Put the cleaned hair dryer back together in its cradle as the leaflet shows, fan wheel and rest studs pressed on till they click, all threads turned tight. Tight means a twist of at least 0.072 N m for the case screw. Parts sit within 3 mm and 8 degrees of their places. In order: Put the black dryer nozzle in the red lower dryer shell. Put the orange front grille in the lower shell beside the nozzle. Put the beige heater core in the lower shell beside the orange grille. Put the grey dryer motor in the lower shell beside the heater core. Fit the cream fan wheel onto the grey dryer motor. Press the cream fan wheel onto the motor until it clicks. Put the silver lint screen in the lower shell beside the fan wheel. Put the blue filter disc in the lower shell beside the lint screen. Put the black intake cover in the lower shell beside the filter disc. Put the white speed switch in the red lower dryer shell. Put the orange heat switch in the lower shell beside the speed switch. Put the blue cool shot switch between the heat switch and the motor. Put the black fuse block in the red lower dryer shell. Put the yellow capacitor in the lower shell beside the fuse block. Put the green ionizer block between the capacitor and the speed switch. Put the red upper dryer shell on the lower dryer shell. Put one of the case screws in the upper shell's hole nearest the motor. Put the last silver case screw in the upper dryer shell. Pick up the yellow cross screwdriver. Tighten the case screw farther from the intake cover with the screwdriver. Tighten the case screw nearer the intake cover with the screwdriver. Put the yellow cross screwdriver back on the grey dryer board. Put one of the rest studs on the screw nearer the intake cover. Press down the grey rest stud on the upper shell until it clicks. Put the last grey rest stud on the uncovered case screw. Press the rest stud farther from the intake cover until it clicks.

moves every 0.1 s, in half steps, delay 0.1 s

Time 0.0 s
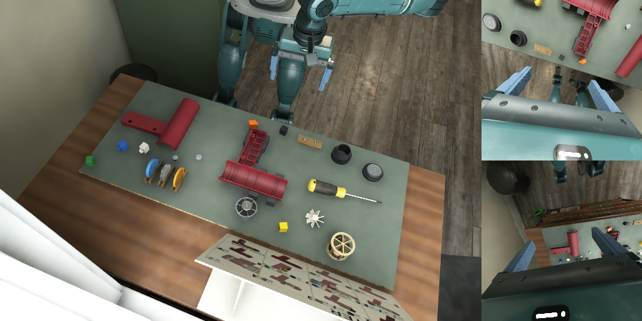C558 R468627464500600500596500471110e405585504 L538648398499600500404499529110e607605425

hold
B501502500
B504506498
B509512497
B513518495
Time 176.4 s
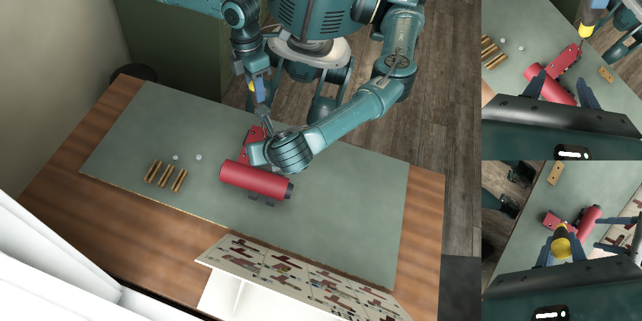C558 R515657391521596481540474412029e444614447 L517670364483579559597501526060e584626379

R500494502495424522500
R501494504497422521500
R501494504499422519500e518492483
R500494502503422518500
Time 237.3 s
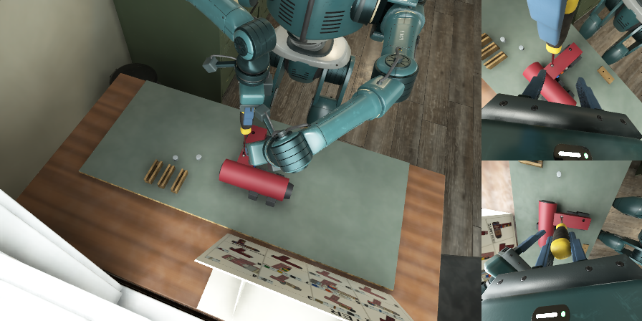C558 R507655373497600499486500599028e465598435 L517670364483579559596500527060e584626379

R500500500500384500500
R500500502500384500500e491514498
R499500502500382500500
R498500500500382500500
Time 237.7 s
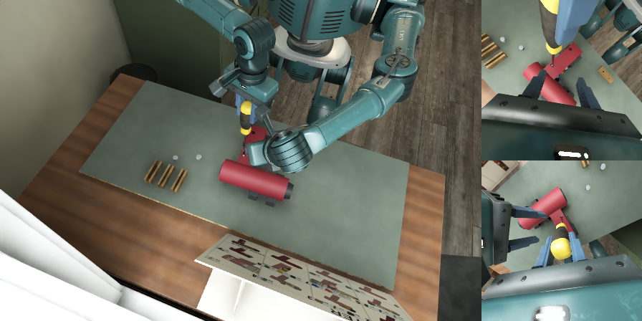C558 R507655374498600498416499555028e463603434 L517670364483579559596500527060e584626379

R498500500500380500500
R498500500500380500500
R500500500500384500500
R500500498500382500500
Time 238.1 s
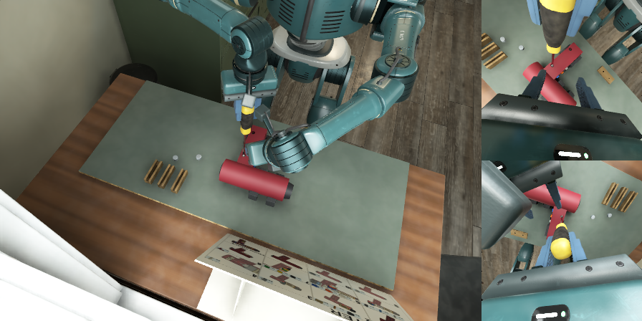C558 R507655374499600498404499472028e461607434 L517670364483579559596500527060e584626379

R500500498500382500500e499510496
R498500499500384500500
R498500500500382500500
R500500500500382500500
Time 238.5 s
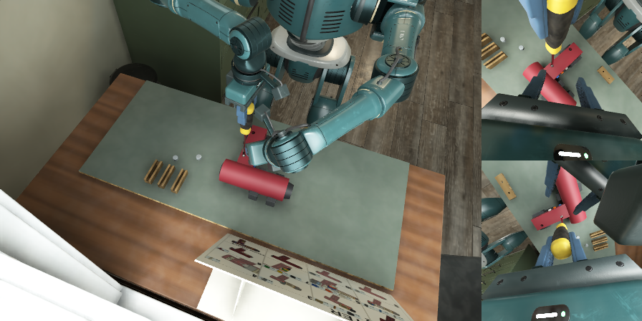C558 R507655373500600499459499409028e460610433 L517670364483579559596500527060e584626379

R500500498500382500500
R500500498500384502500
R501500498500382500500
R502498500500382500500e505506495
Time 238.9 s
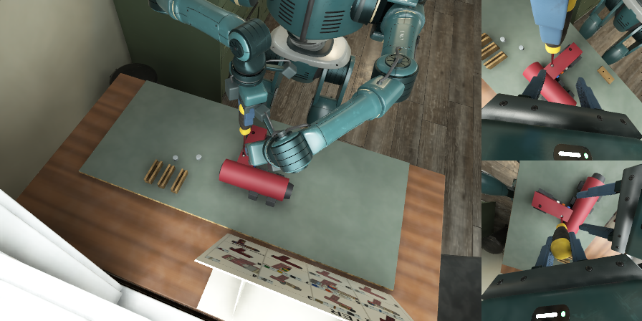C558 R507655373500600500542500409028e460613432 L517670364483579559596500527060e584626379

R502500500500382500500
R502500500500388502500
R500500500500430502500
hold
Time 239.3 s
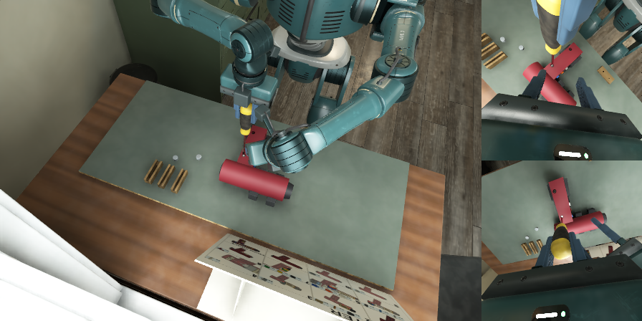C558 R507655373499600501594501467028e461615430 L517670364483579559596500527060e584626379

hold
R500500500500500500500
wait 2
R502506500
R502514500500500498500
R502518500
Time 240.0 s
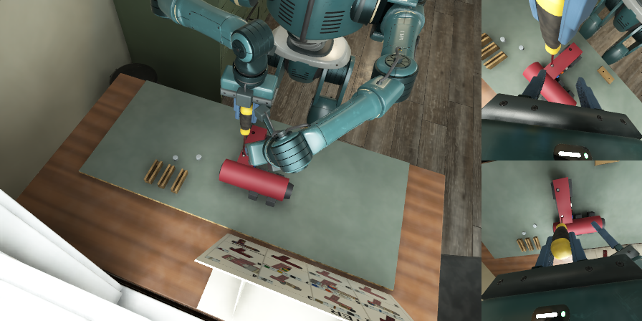C558 R507656373499600500596501472028e461615430 L517670364483579559596500527060e584626379

R500516500502502500500
R500510500500510500500
R500508500500526500500
R498508500500562500500
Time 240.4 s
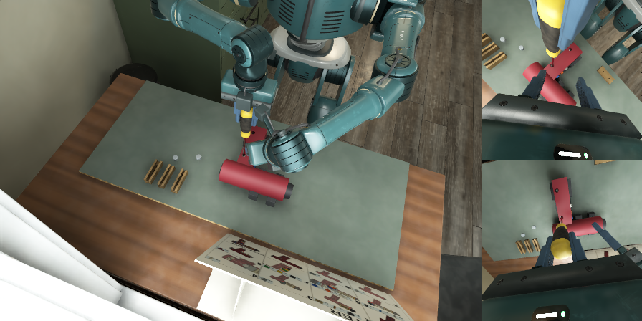C558 R508658373499600501595501469028e461617430 L517670364483579559596500527060e584626379

R498508500500596500500
R498508500500612500500e497488505
R500508500500618500500
R500508500500618500500
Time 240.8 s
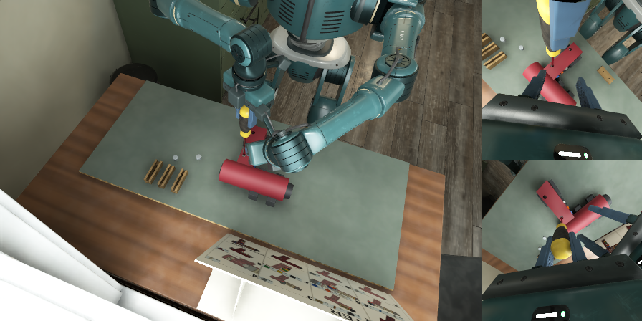C558 R507658373500600500561500420028e460615431 L517670364483579559596500527060e584626379

R500508500500618500500
R498506500500620498500
R499506502500618498500
R500506502500618500500
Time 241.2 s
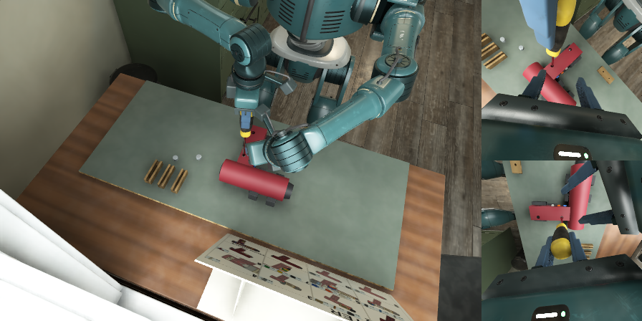C558 R507658373500600499479499402028e460613432 L517670364483579559596500527060e584626379

R502506500500620500500e501482506
R502506500500620500500
R500506500500620500500
R502506500500620500500
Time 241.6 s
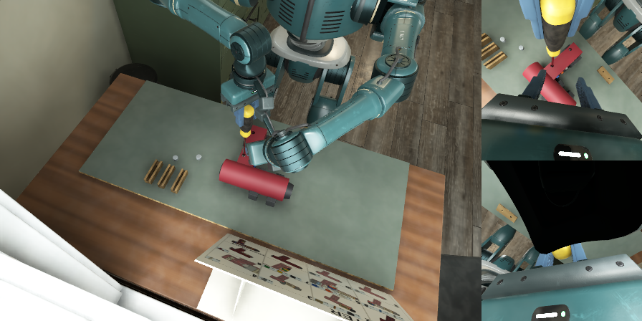C558 R507658374500600498413499451028e460610433 L517670364483579559596500527060e584626379

R502506500500618500500
R502506500500618500500
R500506498500620500500
R500506498500618500500e507480504
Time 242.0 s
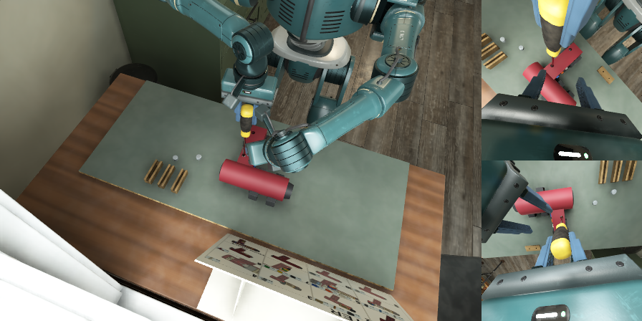C558 R507658374499600498406499535028e461607434 L517670364483579559596500527060e584626379

R501506498500620500500
R501506498500620500500
R500506498500620500500
R500506498500618500500
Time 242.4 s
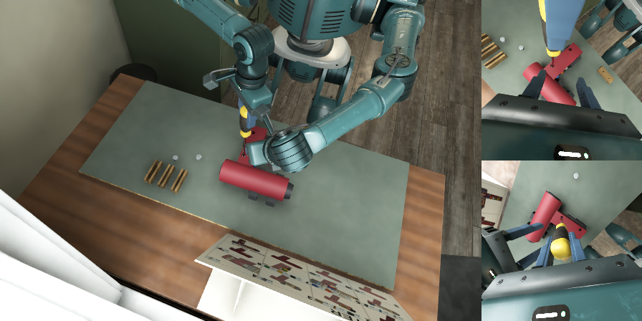C558 R507658373498600499465500594028e463603434 L517670364483579559596500527060e584626379

R500504498500610500500
R500498498500570500500
R500490500500528500500
R500484500
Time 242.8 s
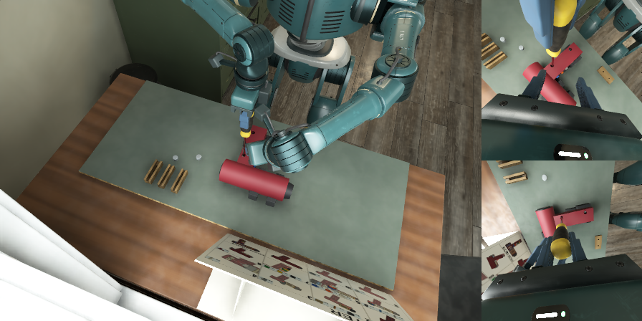C558 R507658373498600500536501593028e464600435 L517670364483579559596500527060e584626379

R500482500
R502488500500490500500
R502496500500474500500
R500500500500438500500
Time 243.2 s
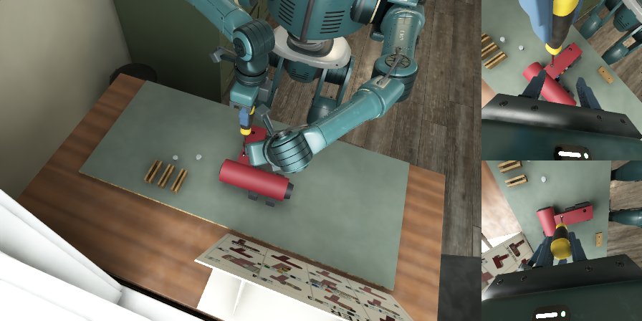C558 R507655373498600500536501593028e465598435 L517670364483579559596500527060e584626379

R499500502500404500500e494510500
R500500502500386500500
R500500502498384500500
R500500500498382500500
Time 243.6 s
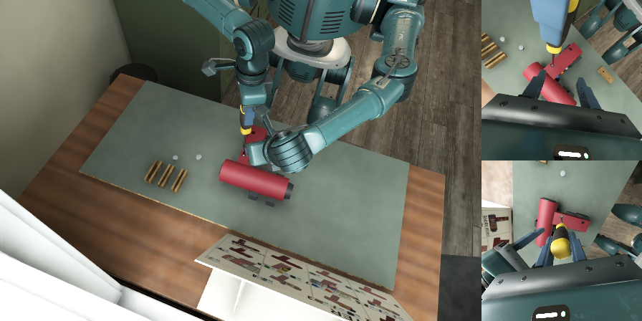C558 R507655373498600499476500597028e464601435 L517670364483579559596500527060e584626379

R498500500500382500500
R498500500500382500500
R498500500500382500500
R498500500500382500500
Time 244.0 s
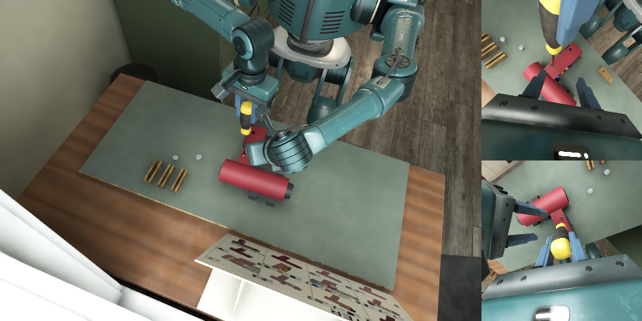C558 R507655373499600498411500546028e462605434 L517670364483579559596500527060e584626379

R500500500500384500500e495512497
R500500500500380500500
R500500500500382500500
R498502499500382500500
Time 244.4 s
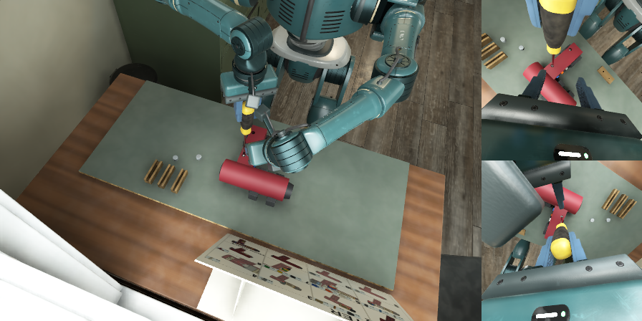C558 R507655374500600499407499462028e461608433 L517670364483579559596500527060e584626379

R498500499500384500500
R500500500500384500500
R502498500500382500500
R501500498500380498500e503508495
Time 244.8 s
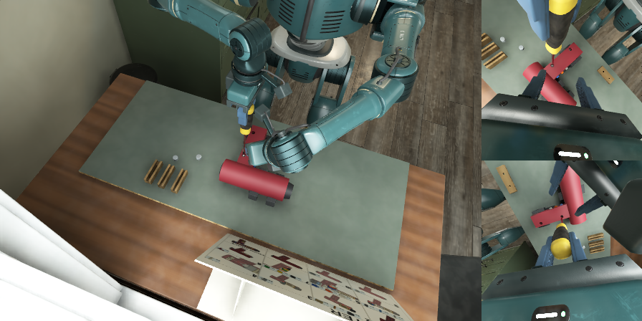C558 R507655373500600499468499405028e460612432 L517670364483579559596500527060e584626379

R500500498500382500500
R500500498500382500500
R502498500500382500500
R502500500500380500500
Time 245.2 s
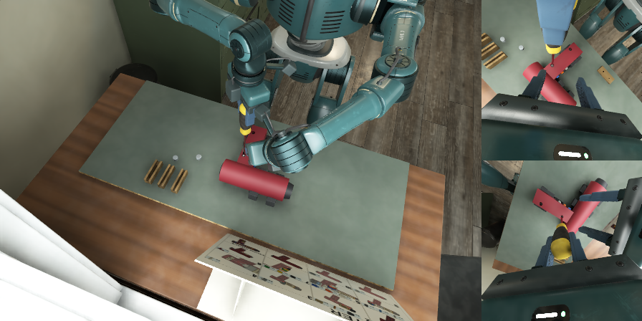C558 R507655373500600500551500414028e461614431 L517670364483579559596500527060e584626379

R500500500500388500500
R500500500500430500500
R500500500500474500500
hold
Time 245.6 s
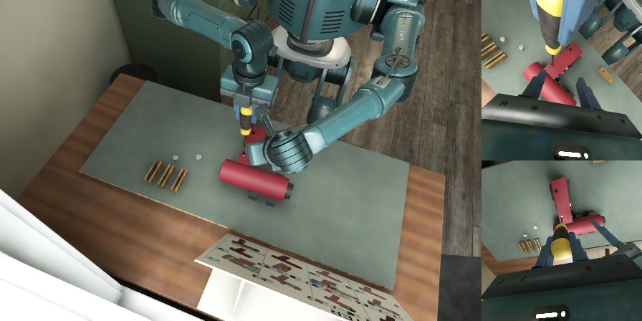C558 R507655373499600501595501470028e461616430 L517670364483579559596500527060e584626379

hold
hold
R500506500
R502514501
R500518502
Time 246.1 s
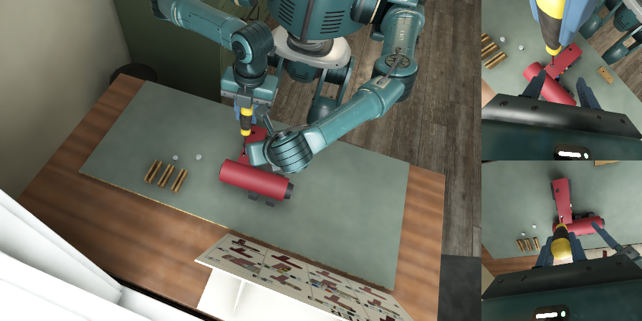C558 R508656373499600501596501472028e461616430 L517670364483579559596500527060e584626379

R500516500498502500500
R500510500500510500500
R500508500500524500500
R500508500502562500500
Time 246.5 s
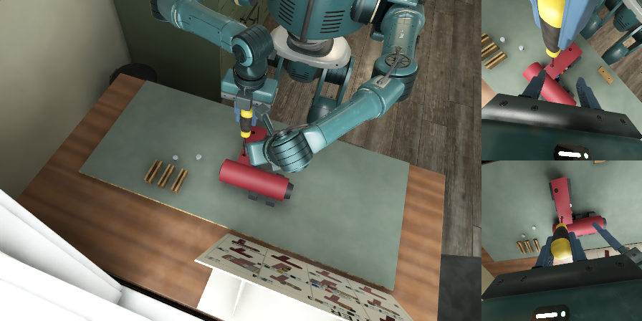C558 R508658373499600500594501467028e461618430 L517670364483579559596500527060e584626379

R500508500502596500500e499488504
R500508500500614500500e496488507
R498506500500618500500
R498506500500620500500
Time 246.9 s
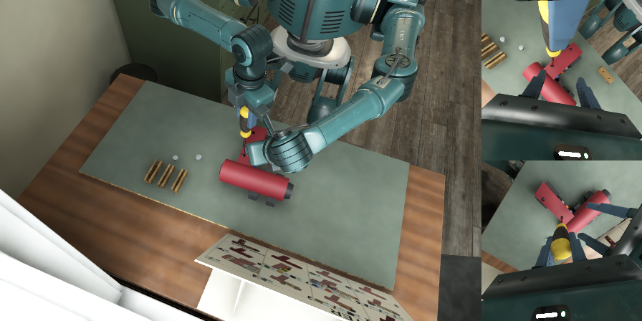C558 R508658373499600500552500415028e460615431 L517670364483579559596500527060e584626379

R500506500500620500500
R500506500500620500500
R500506500500620500500
R500506500500620500500
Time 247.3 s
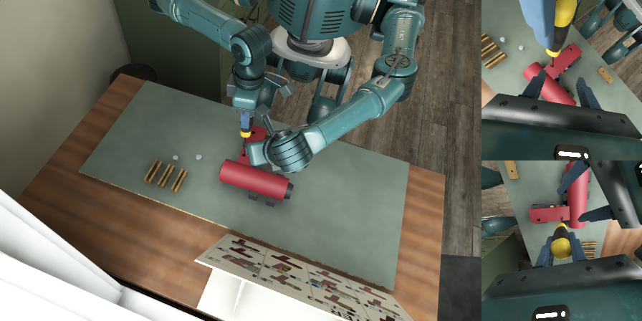C558 R507658373500600499469499405028e460614431 L517670364483579559596500527060e584626379

R500506502500618500500e500484506
R500506500500618500500
R500506500500618500500
R500506500500620500500
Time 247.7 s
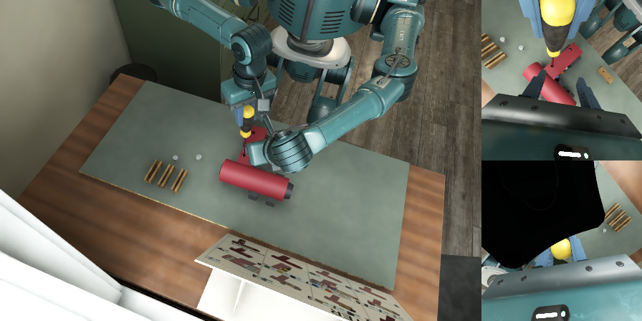C558 R507658373499600499408499462028e460611433 L517670364483579559596500527060e584626379

R502506500500618500500
R502506500500618500500
R502506500500620500500
R501506498500618500500
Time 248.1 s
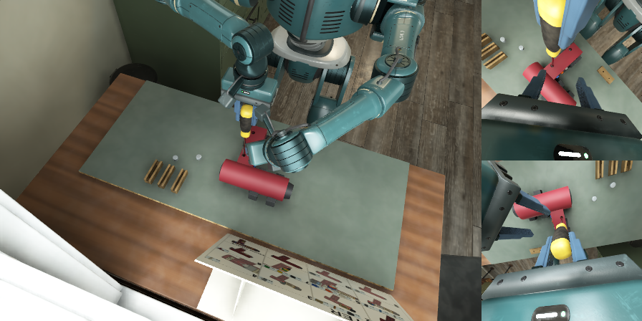C558 R507658374499600499411499545028e461608433 L517670364483579559596500527060e584626379

R501506498500618500500e507480504
R500506498500620500500
R500506498500620500500
R500506498500620500500
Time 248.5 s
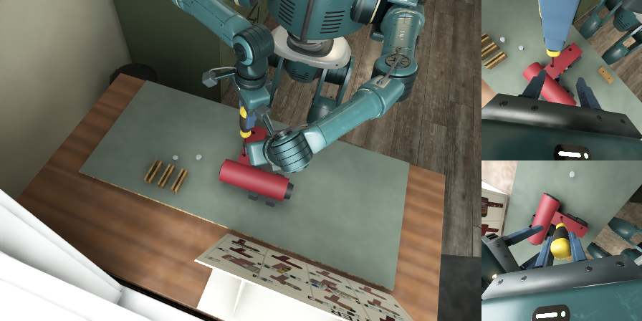C558 R507658373498600499475500597028e462604434 L517670364483579559596500527060e584626379

R500504498500610500500
R500498498500572500500
R500490500500530500500
R500482500
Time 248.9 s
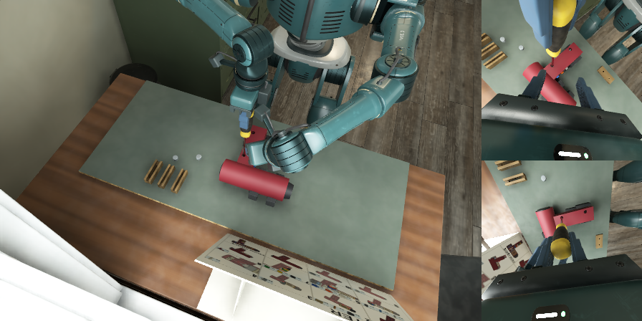C558 R507658373498600500538501593028e464601434 L517670364483579559596500527060e584626379

R500480500500498500500
R500488500500490500500
R500496500500474500500
R500500500500438500500
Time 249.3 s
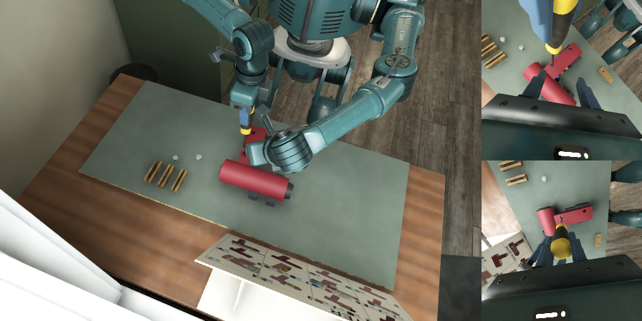C558 R507655373498600500533501594028e464600435 L517670364483579559596500527060e584626379

R500500500500404500500
R500500502500388500500
R500500502500382500500e493512498
R500500500500382500500
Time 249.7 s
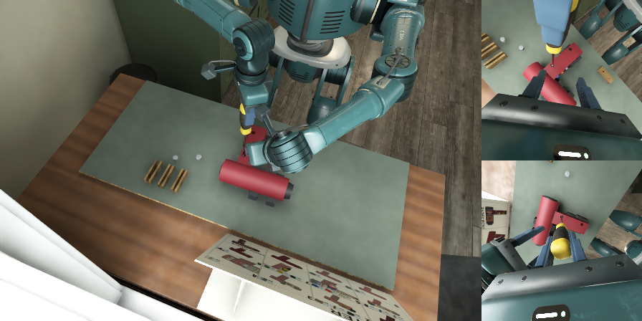C558 R507655373498600499466500594028e463603434 L517670364483579559596500527060e584626379

R500500500498382500500
R500500500500382500500
R498500500500382500500
R500500500500382500500
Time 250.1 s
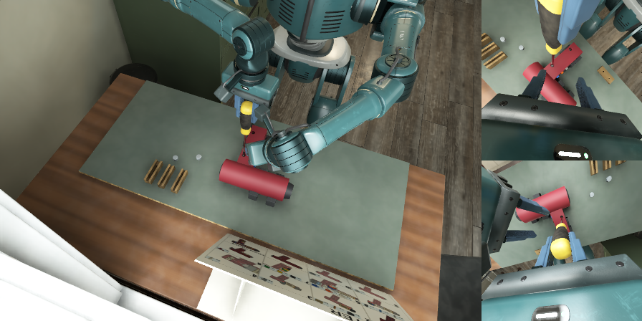C558 R507655373499600499406499535028e462606433 L517670364483579559596500527060e584626379

R500500500500382500500
R500500500500382500500
R500500500500382498500
R498500500500382500500e498510499
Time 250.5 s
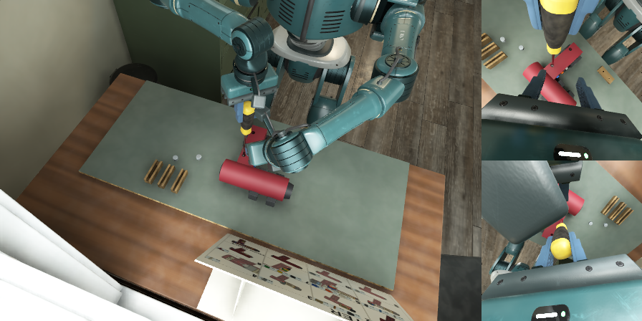C558 R508655373499600499412499452028e461610432 L517670364483579559596500527060e584626379

R498500499500384500500
R500500498500382500500
R502500500500382500500
R500500500500382500500
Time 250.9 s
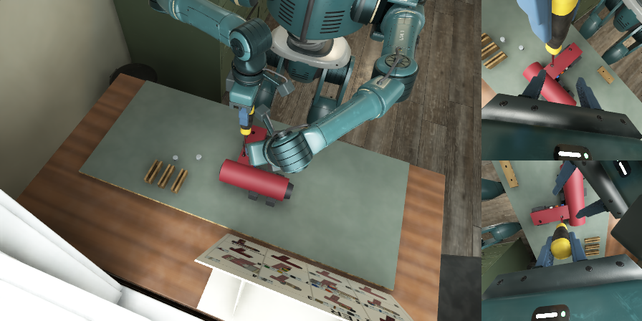C558 R507655373500600499468499405028e460613432 L517670364483579559596500527060e584626379

R500498500500384500500
R500500498500380500500
R501500498500380500500e503504497
R502500500500384500500
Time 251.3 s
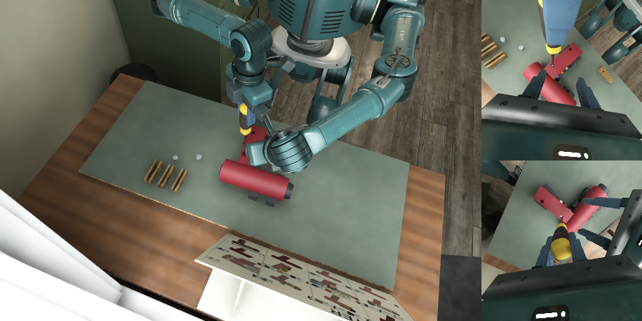C558 R507655373500600500560500420028e461615431 L517670364483579559596500527060e584626379

R500498500500390500500
R500500500500430500500
hold
R500500500500496500500
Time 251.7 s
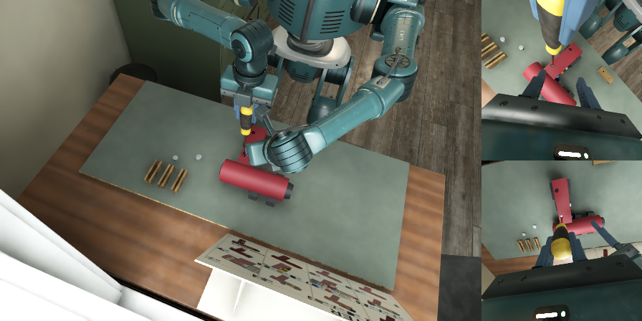C558 R508655373499600500596501471028e461617430 L517670364483579559596500527060e584626379

hold
hold
R500508500
R500516502
R500520502
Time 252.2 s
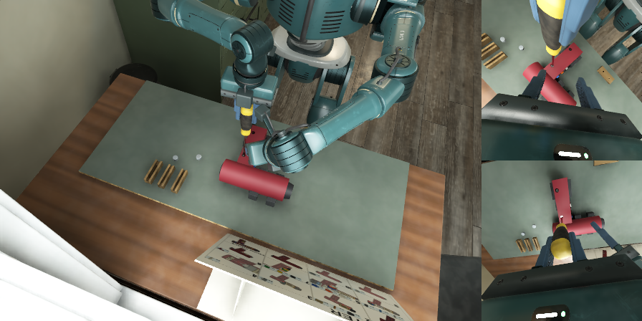C558 R508656373499600500596501472028e461617430 L517670364483579559596500527060e584626379

R500516500
R500510500500510500500
R500508500500526500500
R500508498500562500500
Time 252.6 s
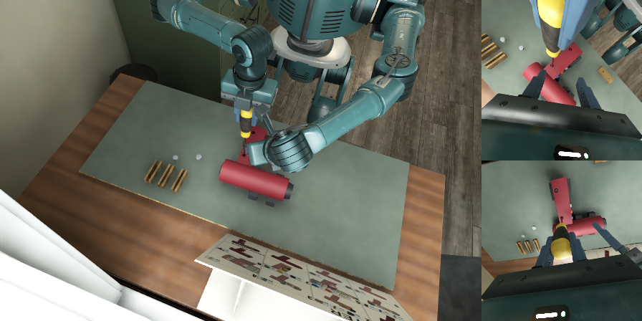C558 R508658373499600500594501467028e460618430 L517670364483579559596500527060e584626379

R500508498500596500500
R500508500500614500500
R500508500500618500500
R500508500500620500500e497490505
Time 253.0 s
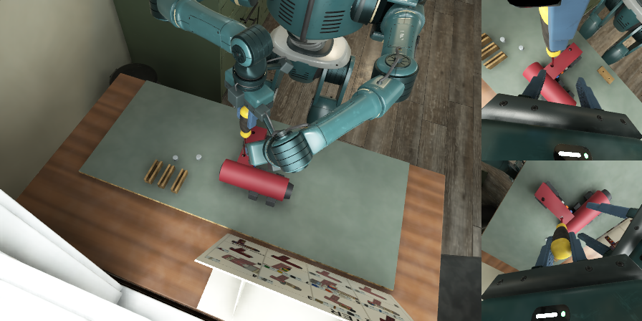C558 R508658373499600500552500415028e460617430 L517670364483579559596500527060e584626379

R500508500500620500500e499486504
R500508500500618500500
R500508500500618500500
R500508500500620500500
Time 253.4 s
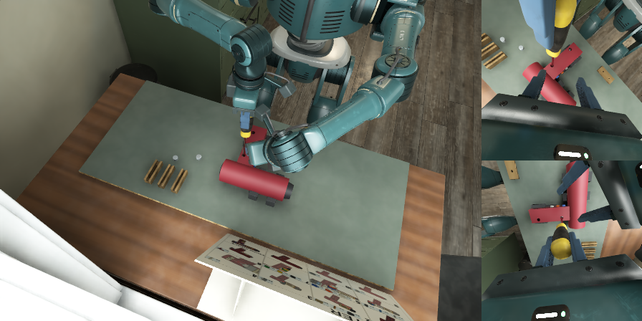C558 R507658373500600499469499405028e460615431 L517670364483579559596500527060e584626379

R500508500500618500500
R500506500500620500500
R500506500500618500500
R500506500500620500500
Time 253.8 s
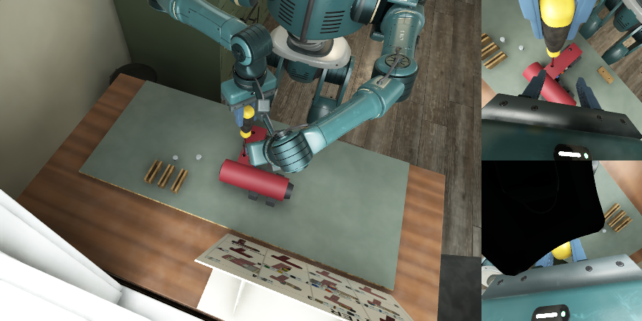C558 R507658373499600499408499462028e460613432 L517670364483579559596500527060e584626379

R500506500500618500500e503484503
R501506498500618500500
R501506498500620500500
R501506498500620500500
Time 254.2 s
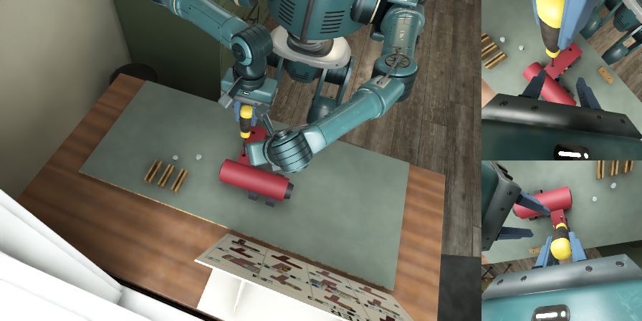C558 R507658373499600499410499544028e461609433 L517670364483579559596500527060e584626379

R500506498500620500500
R500506498500620500500
R500506498500620500500
R501506498500620500500e507478504
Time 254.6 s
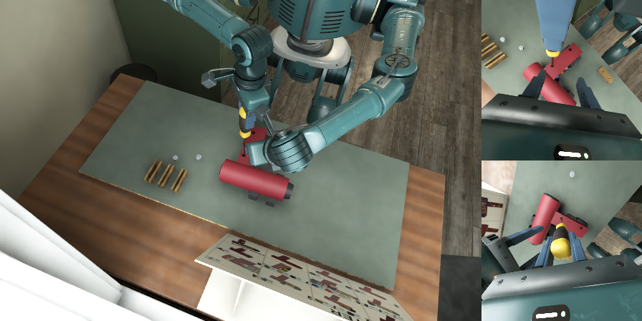C558 R507658373499600500475500597028e462607433 L517670364483579559596500527060e584626379

R500504498500612500500
R500498500498572500500
R500490500498530500500
R500482498
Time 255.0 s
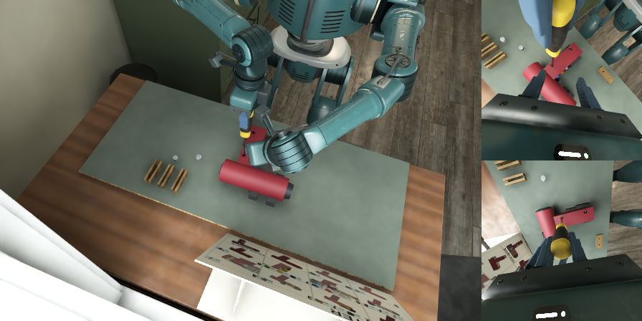C558 R507658373499600500537501593028e463603434 L517670364483579559596500527060e584626379

R501478498500498500500
R502486500500490500500
R500496500500476500500
R499500502500438500500
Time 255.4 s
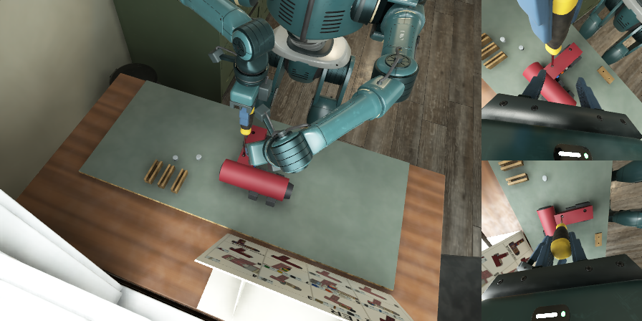C558 R507655373499600499533501594028e463601434 L517670364483579559596500527060e584626379

R500500502500404500500
R500500500500386500500
R500500500500384502500
R500502500500382500500
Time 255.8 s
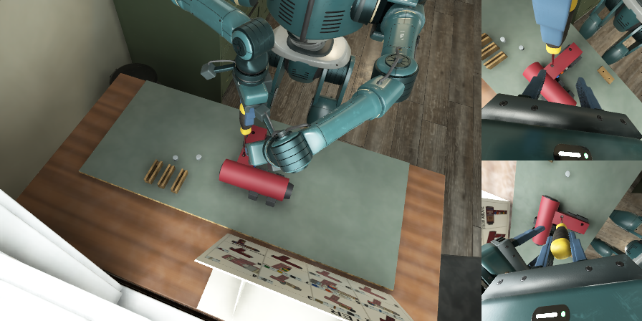C558 R507655373499600499466500594028e462604434 L517670364483579559596500527060e584626379

R500502500500382500500
R500500500500382500500
R500498500500382500500
R500500502500382500500
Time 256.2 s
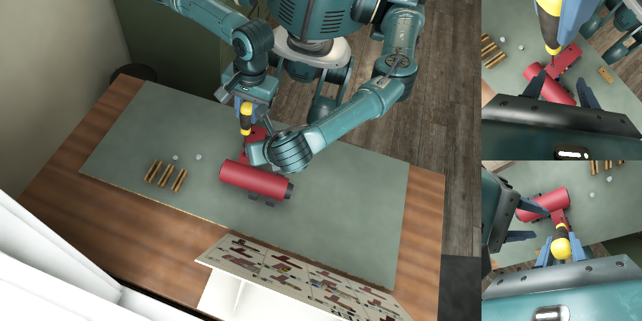C558 R507655373499600499406499535028e461608432 L517670364483579559596500527060e584626379

R500500500500384498500e496508501
R500500500500382500500
R500498500498382500500
R500500500500380500500
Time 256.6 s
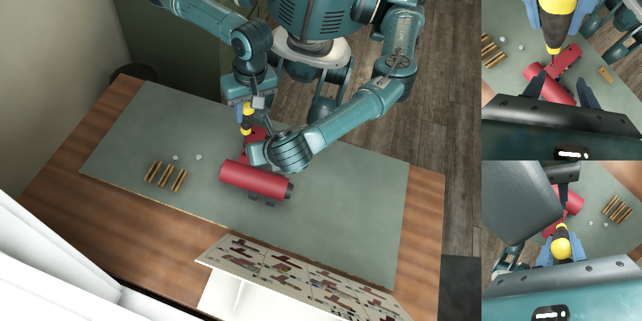C558 R507655373499600499412499452028e461611432 L517670364483579559596500527060e584626379

R498500499500382500500
R500500500500384500500
R500500500500382500500
R502500500500382500500
